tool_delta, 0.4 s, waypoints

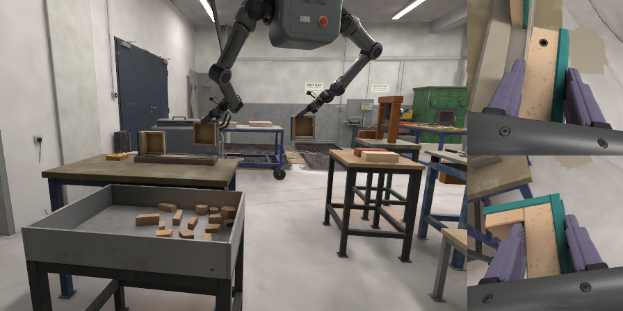R 438 52 1767, -78 60 18, 23 1 97, 44. L -192 98 1729, -79 60 16, 19 -1 98, 44. Base. Camera 1141, 0 18 98, 100 -1 0

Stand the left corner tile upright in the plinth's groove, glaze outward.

R501501497500500500490 L500501498500500500490 B506550542
